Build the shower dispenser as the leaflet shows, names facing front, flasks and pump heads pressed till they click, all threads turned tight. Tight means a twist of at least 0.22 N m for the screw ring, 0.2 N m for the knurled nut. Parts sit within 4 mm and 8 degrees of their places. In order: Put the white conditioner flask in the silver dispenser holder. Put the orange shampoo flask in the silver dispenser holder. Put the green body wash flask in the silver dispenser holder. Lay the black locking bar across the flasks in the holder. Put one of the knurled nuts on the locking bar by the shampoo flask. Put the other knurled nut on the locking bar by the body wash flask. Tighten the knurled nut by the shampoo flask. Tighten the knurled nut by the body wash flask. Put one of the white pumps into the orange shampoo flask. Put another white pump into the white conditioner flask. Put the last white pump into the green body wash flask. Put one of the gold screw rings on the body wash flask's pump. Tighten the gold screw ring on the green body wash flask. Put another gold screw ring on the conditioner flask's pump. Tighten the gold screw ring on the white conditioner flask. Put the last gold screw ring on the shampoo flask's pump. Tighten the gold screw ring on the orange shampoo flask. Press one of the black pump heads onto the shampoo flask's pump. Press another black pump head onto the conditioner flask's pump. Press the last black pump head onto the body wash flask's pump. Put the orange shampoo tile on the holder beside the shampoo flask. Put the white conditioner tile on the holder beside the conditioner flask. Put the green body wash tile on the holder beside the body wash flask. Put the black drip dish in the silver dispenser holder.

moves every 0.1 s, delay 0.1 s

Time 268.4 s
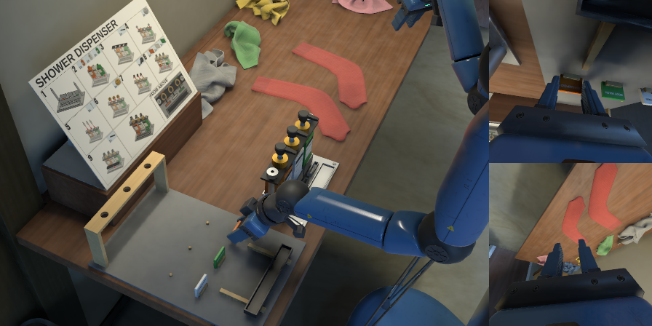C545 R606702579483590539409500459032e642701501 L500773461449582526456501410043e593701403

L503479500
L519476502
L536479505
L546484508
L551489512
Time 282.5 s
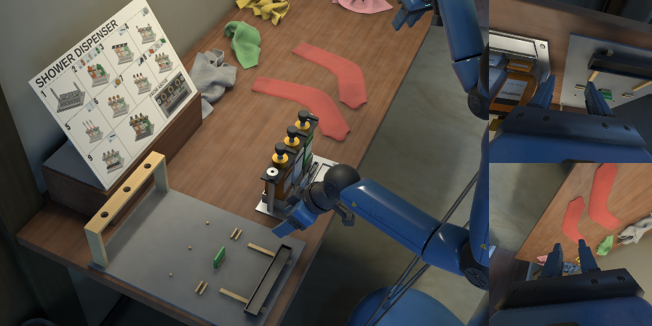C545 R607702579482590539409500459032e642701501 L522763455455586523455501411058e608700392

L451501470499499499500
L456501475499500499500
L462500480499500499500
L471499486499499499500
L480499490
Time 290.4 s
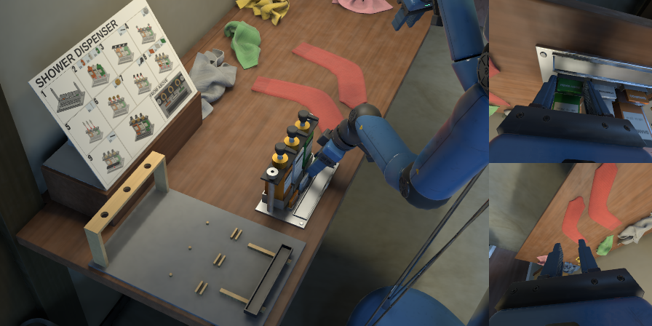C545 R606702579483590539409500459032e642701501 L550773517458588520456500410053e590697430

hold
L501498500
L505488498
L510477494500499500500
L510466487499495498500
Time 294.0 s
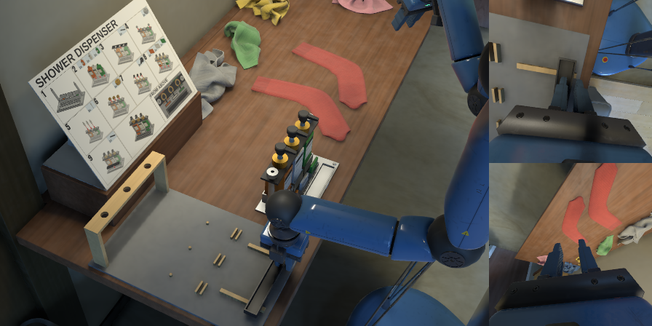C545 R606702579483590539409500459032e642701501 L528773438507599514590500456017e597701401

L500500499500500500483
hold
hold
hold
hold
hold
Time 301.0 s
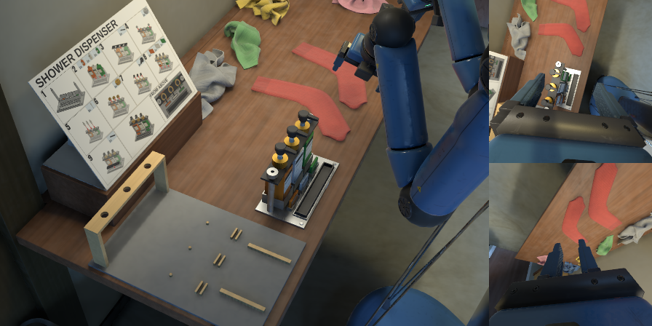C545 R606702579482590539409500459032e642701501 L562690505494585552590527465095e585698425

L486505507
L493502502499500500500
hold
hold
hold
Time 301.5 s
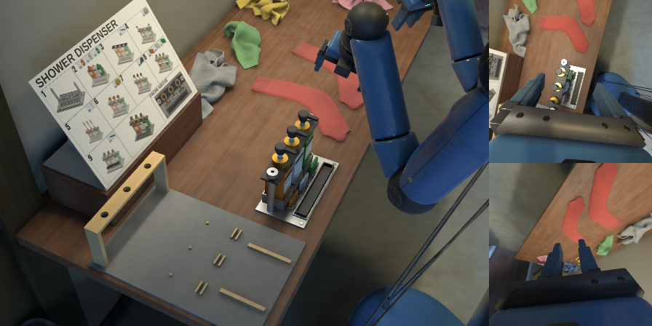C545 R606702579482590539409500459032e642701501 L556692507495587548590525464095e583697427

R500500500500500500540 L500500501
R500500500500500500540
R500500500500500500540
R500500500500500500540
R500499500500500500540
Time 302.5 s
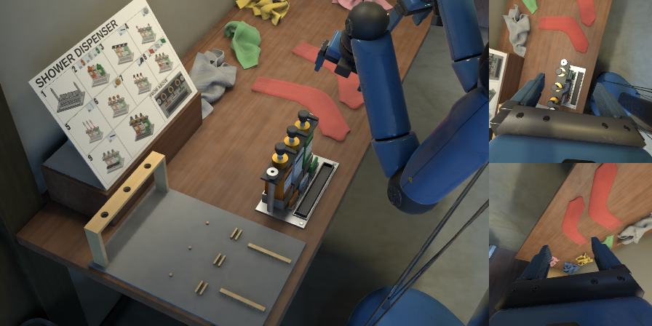C545 R606702579483590539409500459091e642701501 L556692507495587548590525464095e583697427

hold
hold
hold
hold
hold
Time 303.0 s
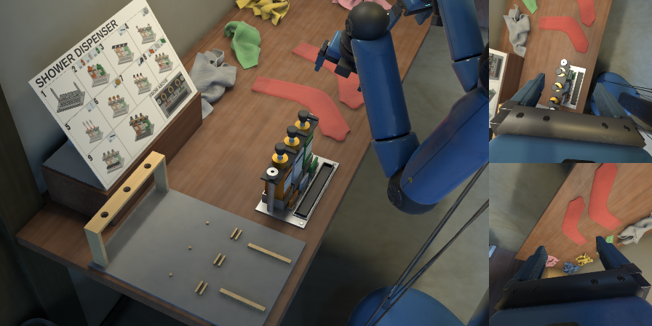C545 R606702579483590539409500459094e642701501 L556692507495587548590525464095e583697427

hold
hold
hold
hold
hold
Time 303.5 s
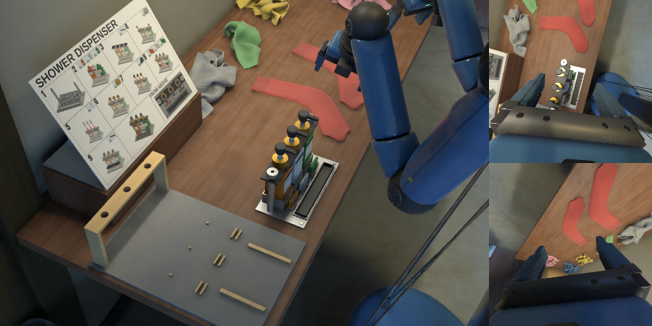C545 R606702579483590539409500459094e642701501 L556692507495587548590525464095e583697427

done
